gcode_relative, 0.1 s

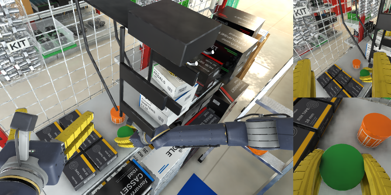R 687 108 34, 68 32 -66, 43 -90 0, 68. L 579 333 470, 81 -50 -30, -53 -85 -1, 110. Camera 280 334 836, 51 -42 -75, -55 -83 9

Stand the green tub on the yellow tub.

T1 G91 G1 X-0.2 Y1.1 Z10.0 A-0.1 B0.1 C-1.4 S58.3
